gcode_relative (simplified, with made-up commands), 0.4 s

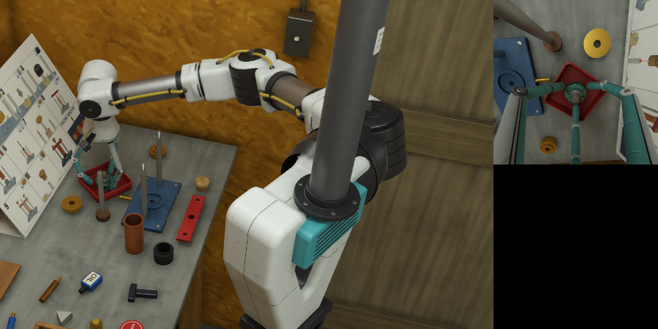R 689 -202 842, 0 0 -100, 99 -11 0, 52, tips 0 -32 199, 28 17 200, -28 16 199. Base. Camera -365 636 2078, 45 -60 -66, -76 -65 8

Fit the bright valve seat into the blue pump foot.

G91 G1 X-0.6 Y-9.3 Z30.7 A0.0 B0.0 C1.7 S52.1
